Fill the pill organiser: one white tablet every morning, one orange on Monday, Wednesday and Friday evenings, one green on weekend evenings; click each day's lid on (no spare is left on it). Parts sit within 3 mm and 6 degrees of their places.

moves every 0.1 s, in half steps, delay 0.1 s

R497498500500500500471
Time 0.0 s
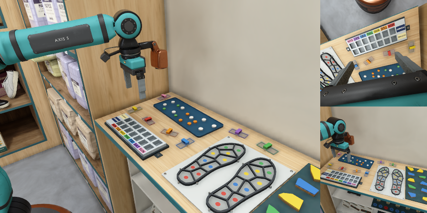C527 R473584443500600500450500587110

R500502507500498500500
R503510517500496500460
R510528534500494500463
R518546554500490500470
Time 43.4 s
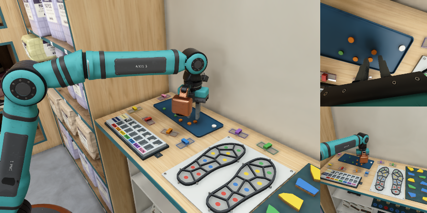C527 R527623459500600499588500452024

R505506506
hold
hold
hold
R497506500
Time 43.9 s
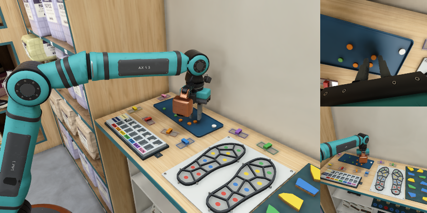C527 R528624460500600500587500450024

R497514500
R497518500
R497516500
R497510500
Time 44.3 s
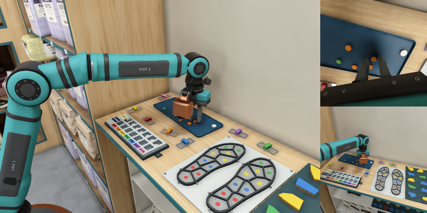C527 R528627460500600500587500450024

hold
hold
R497498500500500500475
hold
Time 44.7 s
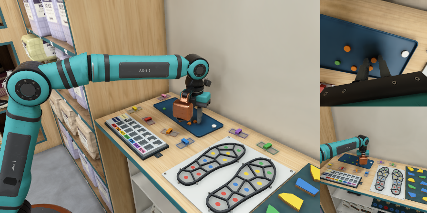C527 R528628460500600500587500450015

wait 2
R497494500
R491480499
R478466500
R443454502
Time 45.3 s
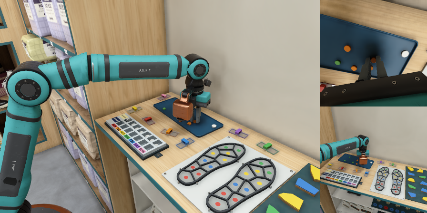C527 R527626460500600500587500450014

R407456504
R378464503
R368476500
R365488501
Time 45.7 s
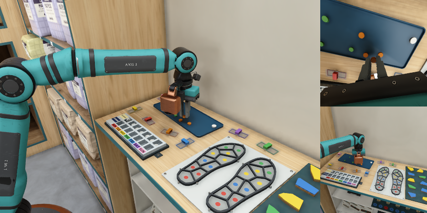C527 R511620460501600500587499450014

R367494502
R367496502
R364498503
R365500501
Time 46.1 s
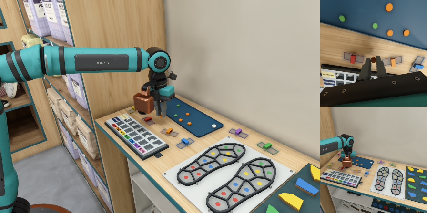C527 R488619460501600500587499450014

R365502501
R370506502
R375508501
R392514500
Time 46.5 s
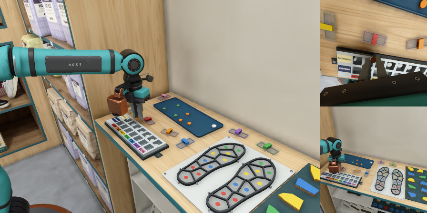C527 R464620461501600500587499450014

R415518499
R448522501
R476522500
hold
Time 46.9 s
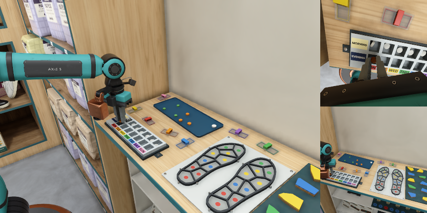C527 R450623461500600500587499450014

hold
R498498499
hold
hold
R500498500500500500510
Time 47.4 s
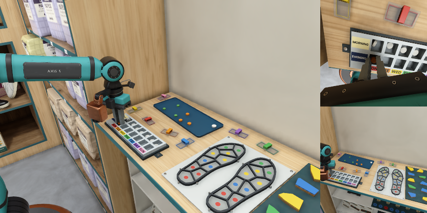C527 R450625461500600500587500450014

hold
hold
hold
R504492501500502500500
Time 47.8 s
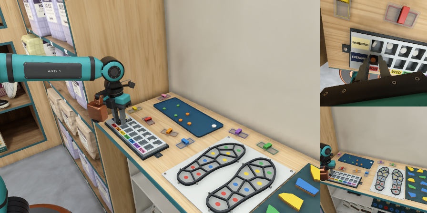C527 R450625461500600500587500450024

R516480501500504500500
R545472502500508500500
R583472504500514500500
R613478506500520500500
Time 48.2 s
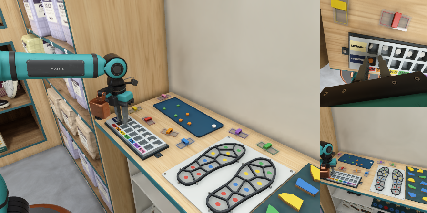C527 R457621462500600500584500446024

R629488507500522500500
R632492507501522498500
R632496507501522498500
R633498505501522498500
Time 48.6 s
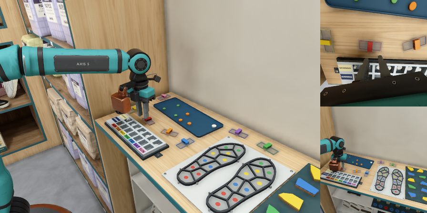C527 R481620463500600500576500435024

R632500507500522500500
R627504506498520499500
R619508508500520497500
R596514506500518497500
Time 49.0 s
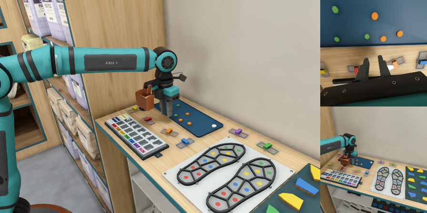C527 R504621464499600500567500426024

R564518503501512498500
R533516501501506498500
hold
hold
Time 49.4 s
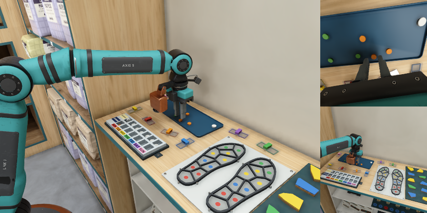C527 R513624464500600500563500422024

hold
R497506500
R497514500
R497520500
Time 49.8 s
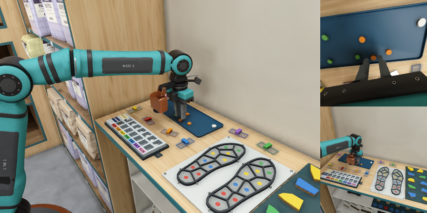C527 R513625464500600500563500422024

R497516500
R497510500
R497504500
hold
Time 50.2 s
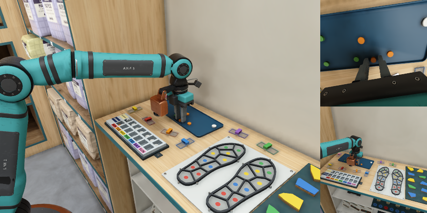C527 R513628465500600500563500422024

hold
R497496500500500500475
hold
hold
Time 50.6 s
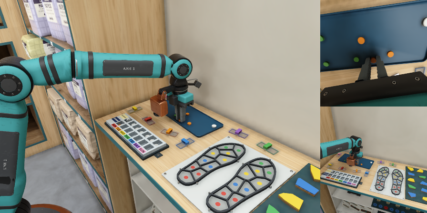C527 R513628465500600500563500422015

R498498499
R494488498
R490472498
R465456488
R430450475
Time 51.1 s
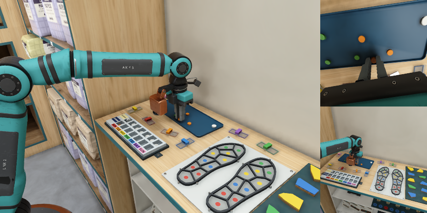C527 R511624464500600500563500422014

R394458463
R376470457
R372486457
R372498457
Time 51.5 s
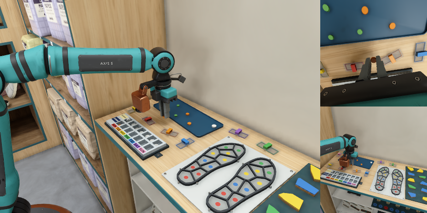C527 R491619457501600501563500422014

R372502457
R372506457
R384510460
R404518467
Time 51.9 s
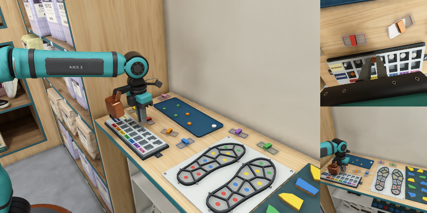C527 R469620449501600500563500422014

R434522476
R465524488
R486520495
hold
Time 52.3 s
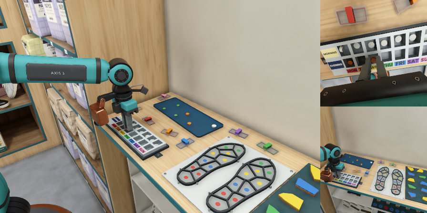C527 R461625446500600500563500422014

hold
hold
R498498499500500500510
hold
hold
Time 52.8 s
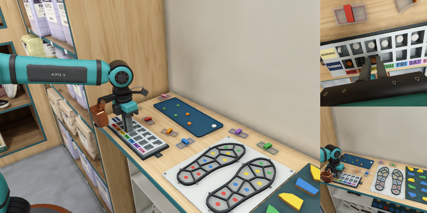C527 R461625446500600500563500422024

hold
R500496500
R510486502
R527476507
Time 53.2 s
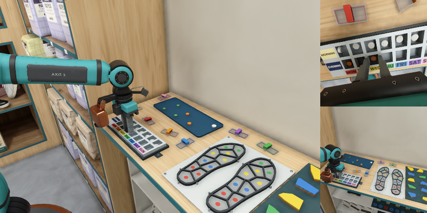C527 R461625446500600500563500422024

R562472512
R595476518
R618482519
R627490521
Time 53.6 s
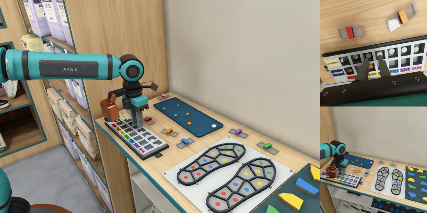C527 R476620449500600500563500422024

R627492521
R628496523
R628498523
R626502522
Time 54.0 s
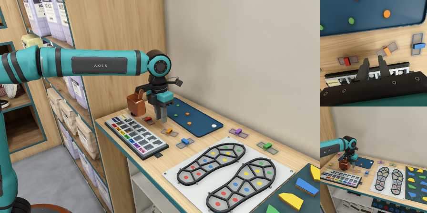C527 R499620453499600500563500422024

R618508519
R605512517
R576516514
R546516508
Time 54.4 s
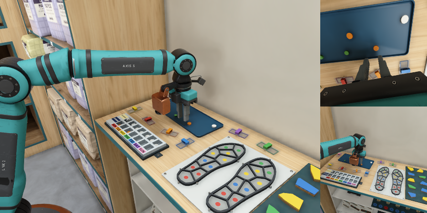C527 R519622456499600500563500422024

R517512504
hold
R499498502
hold
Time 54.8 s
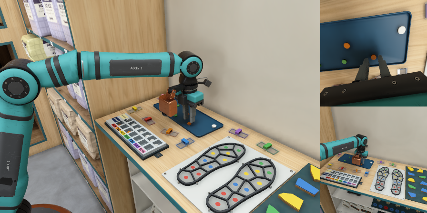C527 R521624457500600500563500422024

hold
R497506500
R497514500
R497520500
R497518500
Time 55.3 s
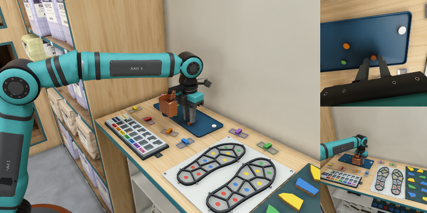C527 R522626457500600500563500422024

R497510500
R497504500
hold
R497498500500500500475
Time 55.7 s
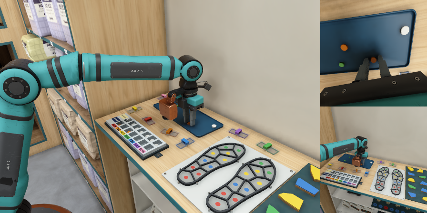C527 R522628457500600500563500422024

hold
hold
hold
R496488499
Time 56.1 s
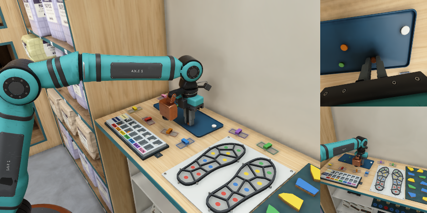C527 R521628457500600500563500422014

R489470495
R467456484
R431450466
R400458452
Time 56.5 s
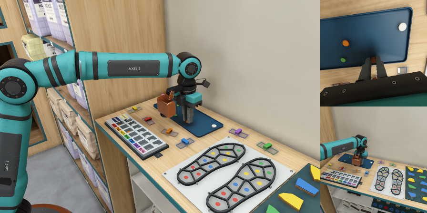C527 R517622454500600500563500422014

R381470444
R376486440
R377496439
R377502439
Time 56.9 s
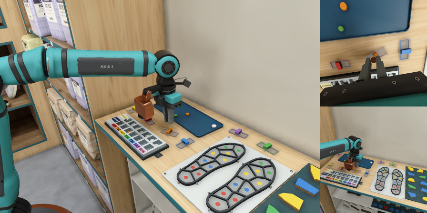C527 R495619444500600501563500422014

R379504440
R389510447
R407516455
R436524470
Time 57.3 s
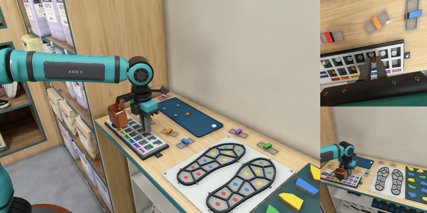C527 R476621434501600501563500422014

R464526485
R485520494
hold
hold
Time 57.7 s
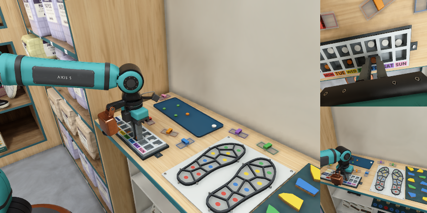C527 R471625432500600500563500422014

hold
R500498500500500500510
R500498500500500500509
hold
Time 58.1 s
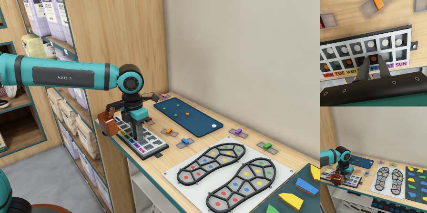C527 R471625432500600500563500422023

R497498500
R498496503
R502486514
R510474531500498500500
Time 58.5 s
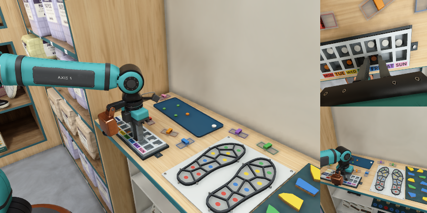C527 R472625432500600500563500422023

R525470566500494500500
R537474597500492500500
R546484620500490500500
R550490628501492498500
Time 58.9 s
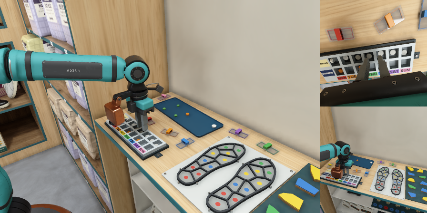C527 R478620447500600500566500425023

R552494629501492498500
R552496629501492498500
R550500628500490500500
R548502626500490500500
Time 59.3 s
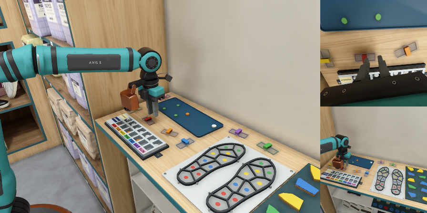C527 R487620470500600499570499428023

R547508621503490500500
R544512609503492500500
R532516581503494500500
R519518550501496498500
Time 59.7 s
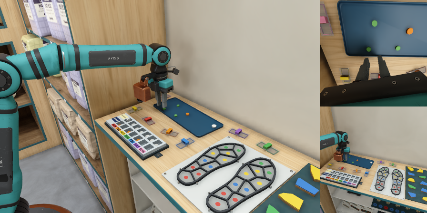C527 R495622490500600500573500432023

R507512522
hold
hold
hold
hold
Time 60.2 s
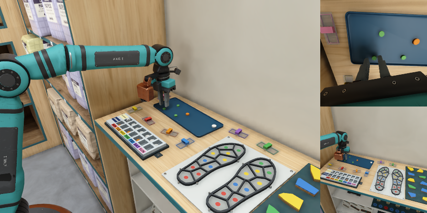C527 R496624493500600500574500433023

hold
R500498497
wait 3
R498506496
R496514495
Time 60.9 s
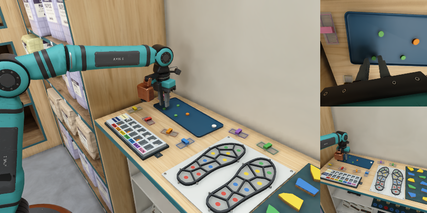C527 R496624493500600500574500433023

R498520496
R497516498
R498510499
R498504499
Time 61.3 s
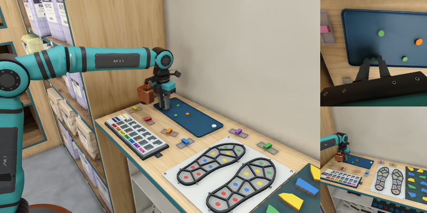C527 R496628492500600500574500433023

hold
R498498499500500500477
hold
hold
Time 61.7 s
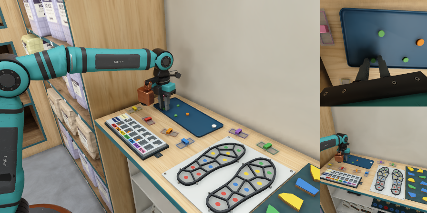C527 R496628492500600500574500433013

hold
R498496499
R496482495
R494468484
R485456455
